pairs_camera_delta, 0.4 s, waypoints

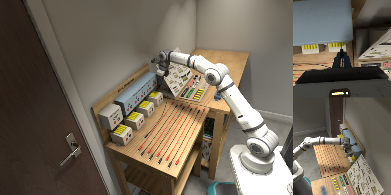R 101 -109 1313, -11 75 66, 51 -53 68, 9. Base. Camera 821, -12 -83 -55

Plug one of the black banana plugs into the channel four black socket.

position x=-2 y=+0 z=+2 rotation rx=+0.5 ry=-0.3 rz=-0.2 grip=-9 | base forward=+0 left=+0 turn_left=+0.0
